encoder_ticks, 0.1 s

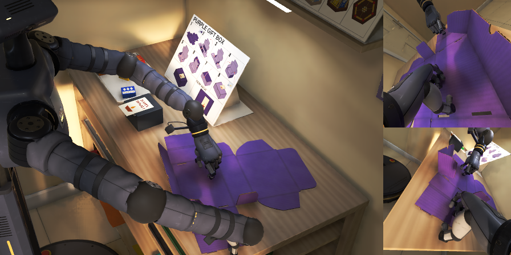R joints 81 42 -123 52 -21 62 67, 559 -307 -3, 1 6 -100, -4 100 6, 27, tips 16 17 106, 16 76 107, 7 43 74, -10 40 66, -21 39 60. L joints 61 23 -83 75 81 -44 -27, 557 1 -1, 1 -1 -100, -31 95 -1, 28, tips 15 -18 106, 16 -77 107, 6 -44 74, -10 -40 66, -21 -39 60. Torso joints 707. Base. Camera 265 -1205 1178, 16 77 -62, 98 -20 0
2966,2524,644,2644,1804,2749,2814,27,16,17,106,16,76,107,7,43,74,-10,40,66,-21,39,60,2738,2312,1108,2905,2973,1547,1737,28,15,-18,106,16,-77,107,6,-44,74,-10,-40,66,-21,-39,60,707,0,0,2048

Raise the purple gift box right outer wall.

2955,2510,647,2635,1808,2748,2815,28,16,16,106,16,77,107,7,43,74,-10,40,66,-21,39,59,2728,2300,1106,2878,2985,1547,1711,29,13,-18,107,15,-80,110,6,-44,74,-10,-40,66,-21,-39,59,706,0,0,2048
